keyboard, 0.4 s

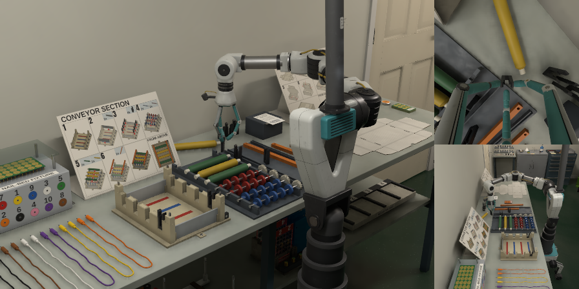R 38 973 2352, 0 100 0, 58 -1 81, 23, tips 0 -21 199, 18 13 199, -9 5 197. Base. Camera 1033, 0 39 92, 100 -1 0

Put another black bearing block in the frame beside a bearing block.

> r28 w1 x14 index 1 -1 0
